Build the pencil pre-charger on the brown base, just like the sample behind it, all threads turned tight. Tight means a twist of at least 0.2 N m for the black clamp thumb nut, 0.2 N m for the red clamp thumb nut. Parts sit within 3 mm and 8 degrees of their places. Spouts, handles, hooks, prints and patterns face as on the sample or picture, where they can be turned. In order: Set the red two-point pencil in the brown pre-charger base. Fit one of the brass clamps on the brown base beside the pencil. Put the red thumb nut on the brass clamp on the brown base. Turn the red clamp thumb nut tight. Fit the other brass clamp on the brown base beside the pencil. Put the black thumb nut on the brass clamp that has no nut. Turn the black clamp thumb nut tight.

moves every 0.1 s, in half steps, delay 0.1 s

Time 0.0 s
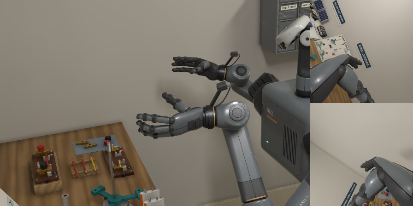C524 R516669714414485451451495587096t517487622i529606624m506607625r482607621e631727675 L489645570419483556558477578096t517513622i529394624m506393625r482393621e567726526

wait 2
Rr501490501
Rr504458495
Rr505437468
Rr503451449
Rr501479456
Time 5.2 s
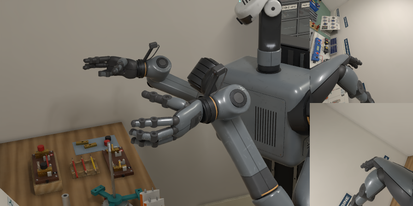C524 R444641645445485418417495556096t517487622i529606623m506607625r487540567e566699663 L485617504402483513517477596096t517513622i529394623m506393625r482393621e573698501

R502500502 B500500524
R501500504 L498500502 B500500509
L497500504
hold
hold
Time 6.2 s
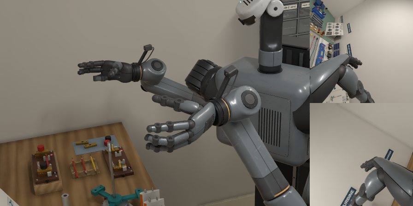C524 R443641639451481415414500550096t517489622i529604624m506605625r487540567e562699661 L491617499402483507511477597096t517513622i529394623m506393625r482393621e580698501

R496520528437490476500t500511501i499488500m500488500e542456517
R491532533422490471500t500511500i499489500m500488500e542452517
R486538536412490468500t500509499i499488500m500488500e535460512
R484542536410490467500t500510500i499488500m500488500e523472506
R484544534410492469500t500511500i499489500m500488500e516480503
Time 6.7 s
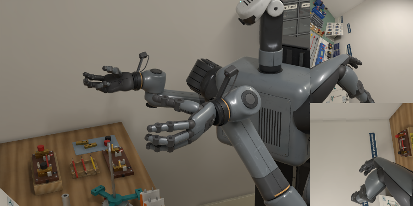C524 R441647648448442438416548524062t517507624i527584625m506585625r487540567e571690664 L491617499402483507511477597096t517513622i529394623m506393625r482393621e580698501

R483546534412492470500t500511500i499488500m500488500e512488502
R483548532410492469500t500509500i499488500m500488500e507496497
R483548530409494471500t500509500i499487500m500488500e503504492
R483550530411496472500t500510500i499494500m500495500
R481552527411496472500t500511500i500495500m500494500
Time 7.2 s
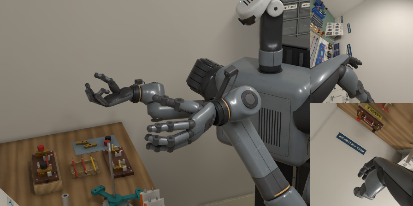C524 R435660659432427493433566466028t517522624i525565625m506566625r487540567e573688663 L491617499402483507511477597096t517513622i529394623m506393625r482393621e580698501

R482556525411496472500t500504499i500495499m500496499
R484558526409498471500t501515495i499490497m500489496r500500498
R486562526407500471500t500501500i500499500m500499500r500500501
R486564524410500469500t501510498i500497499m500497499r500500499
R486566524412502470500t499495502i500505501m500504502r500500501e489504508
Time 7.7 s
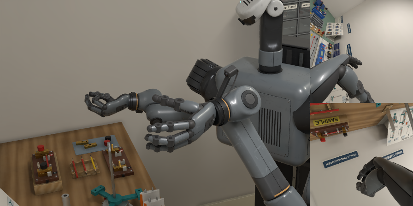C524 R430677668416464542448529420008t517534622i525558624m506559623r487540566e572691661 L491617499402483507511477597096t517513622i529394623m506393625r482393621e580698501

R488568524412504470500t499497501
R490574525408506467500
R492572523410506466500
R495574521411508464500
R499576520413510460500
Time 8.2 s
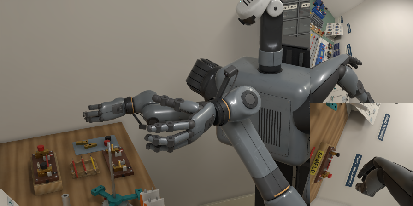C524 R427699675418531548444474421014t517532623i525562624m506562625r487540567e569690665 L491617499402483507511477597096t517513622i529394623m506393625r482393621e580698501

R503576521416510458500
R507574521418512457500e475446557
R510574524420516453500e471464544
R511566518431514453500e470496522
R512554512446510457500e471526502
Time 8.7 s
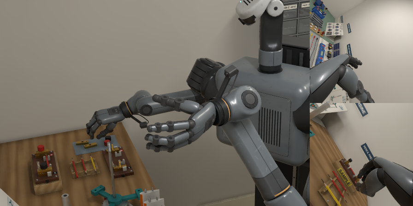C524 R429721680446584509421453461014t517532623i525562624m506562625r487540567e563680678 L491617499402483507511477597096t517513622i529394623m506393625r482393621e580698501

R505538505464506470500e475532494
R498528500481504481500e479526495
R496514499493502491500
hold
hold
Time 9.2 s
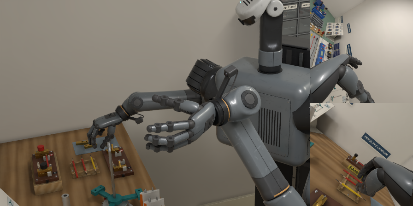C524 R430730680464593490411463475014t517532623i525562624m506562625r487540567e556686678 L491617499402483507511477597096t517513622i529394623m506393625r482393621e580698501

hold
hold
R486510498501500496500e483520493
R468522497504500490500e459538489
R448536494504502485500e436536498
R438546492507502483500
